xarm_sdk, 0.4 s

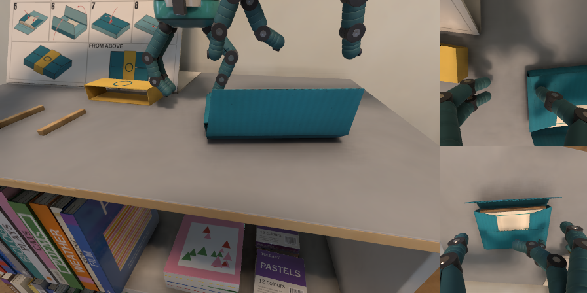R 439 -3 165, 13 5 -99, -21 98 2, 100, tips 0 -77 144, 12 76 146, -12 4 140. L 501 126 91, -1 0 -100, 6 -100 0, 65, tips 0 41 141, 12 -41 142, -12 -40 142. Base. Head 11 32. Camera 174 17 191, 84 16 -52, 19 -98 0
right.set_servo_cartesian([439.4, -2.9, 164.6, 179.0, 7.9, -168.1])
right.set_gripper_position(676)
right.move_thumb(0.0, -77.2, 144.4)
right.move_index(11.5, 75.9, 145.8)
right.move_middle(-11.5, 4.4, 139.7)
left.set_servo_cartesian([501.3, 126.0, 91.1, 179.9, 0.5, 3.6])
left.set_gripper_position(435)
left.move_thumb(0.0, 40.9, 141.1)
left.move_index(11.5, -41.0, 142.5)
left.move_middle(-11.5, -40.4, 142.0)
base.move(0.0, 0.0, 0.0)
head.move(11.0, 31.7)

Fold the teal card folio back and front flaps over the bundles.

right.set_servo_cartesian([434.3, -3.2, 164.7, 177.3, 9.5, -161.5])
right.set_gripper_position(704)
right.move_thumb(0.0, -87.1, 139.9)
right.move_index(11.5, 76.4, 145.6)
right.move_middle(-11.5, -5.6, 135.7)
left.set_servo_cartesian([501.4, 126.3, 88.0, 180.4, 0.6, 3.6])
left.set_gripper_position(433)
left.move_thumb(0.0, 40.9, 142.3)
left.move_index(11.5, -40.4, 141.7)
left.move_middle(-11.5, -40.7, 142.0)
base.move(-0.2, -0.1, 0.0)
